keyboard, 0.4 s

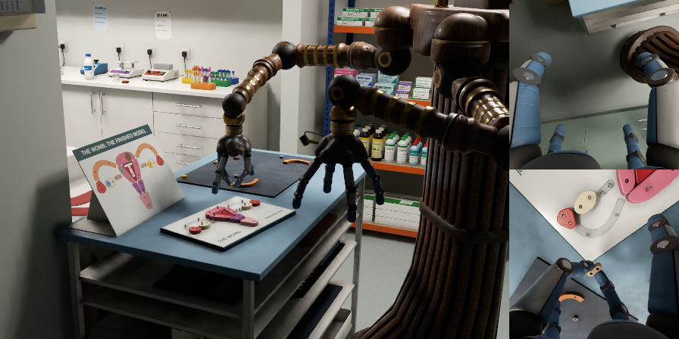R -68 697 2177, 0 100 1, -87 0 50, 9, tips 0 -14 178, 125 0 173, 0 15 179, -125 0 172. L 221 540 1535, 0 100 0, -16 0 99, 195, tips 0 110 179, 110 0 179, 0 -110 179, -110 0 179. Base. Camera 774, 0 29 96, 100 -1 0

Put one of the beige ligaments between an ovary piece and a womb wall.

R> d13 f4 s106 e1 x9
